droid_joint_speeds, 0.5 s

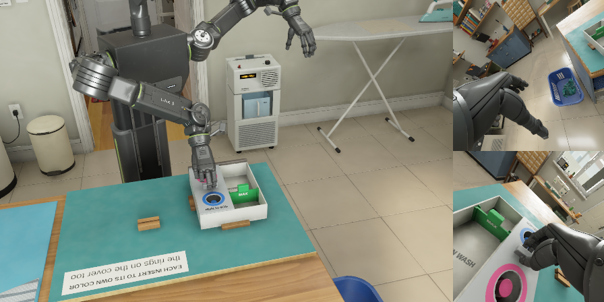R joints 109 17 -125 104 62 -70 119, 546 -62 86, 4 1 -100, 92 -38 3, 9, tips 13 28 104, 20 50 106, 5 50 106, -8 36 47, -18 35 43. L joints 54 117 -31 119 108 -68 14, 360 441 328, 0 0 -100, -100 0 0, 81, tips 13 10 103, 18 -89 104, 3 -90 105, -11 -90 102, -24 -88 86. Torso joints 747. Base. Camera 1364 -559 797, -70 48 -53, 58 82 -3

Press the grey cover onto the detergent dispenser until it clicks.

[-0.05, -0.05, -0.06, -0.05, -0.04, 0.05, 0.04, 1.00, 0.000, 0.000, 0.000, 0.000, 0.000, 0.000, 0.000, 0.000, 0.000, 0.000, 0.000, 0.000, 0.000, 0.000, 0.000, -0.03, -0.03, 0.02, -0.02, -0.02, -0.01, 0.01, 0.00, 0.000, 0.000, 0.000, 0.000, 0.000, 0.000, 0.000, 0.000, 0.000, 0.000, 0.000, 0.000, 0.000, 0.000, 0.000, -0.001, 0.000, 0.000, 0.000]
